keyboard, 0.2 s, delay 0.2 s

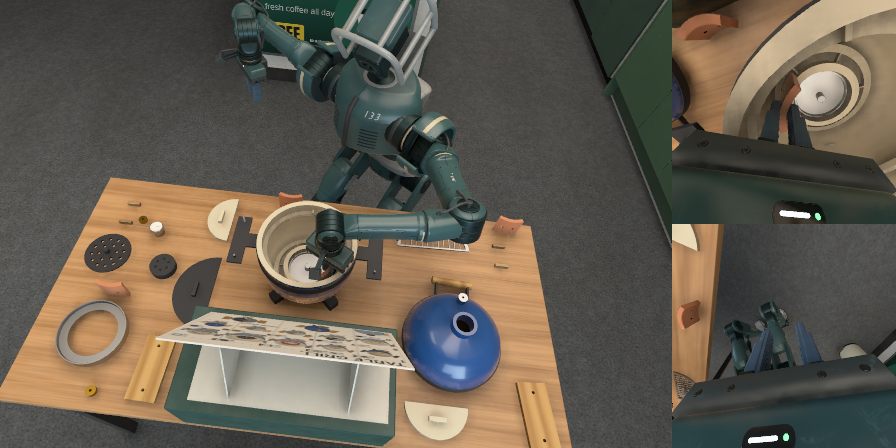R -205 878 1067, -1 100 0, -49 0 87, 33. L 37 969 511, 4 100 4, -81 1 58, 12. Base. Camera 1879, 5 83 56, 100 -5 0

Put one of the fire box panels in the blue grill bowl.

L> f4 x12
